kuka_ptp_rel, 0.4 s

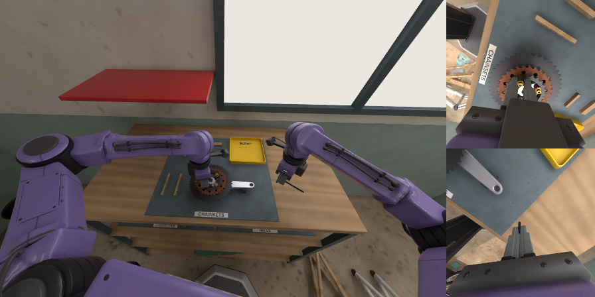R joints 79 41 108 108 -49 -129 -131, 470 -129 124, 0 0 -100, 89 -45 0, 4. L joints 101 52 78 121 -55 -101 -145, 418 159 87, 0 0 -100, 90 43 0, 16. Torso joints 731. Base. Head 13 46. Camera 129 18 599, 68 15 -72, 22 -98 0

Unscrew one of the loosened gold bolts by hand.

R: PTP_REL {A1 -0.01, A2 -0.03, A3 0.00, A4 -0.06, A5 -0.01, A6 -0.01, A7 -0.02}
R: GRIP(0.0)
L: PTP_REL {A1 2.11, A2 -0.29, A3 -2.29, A4 -0.15, A5 0.11, A6 1.63, A7 11.52}
L: GRIP(0.0)
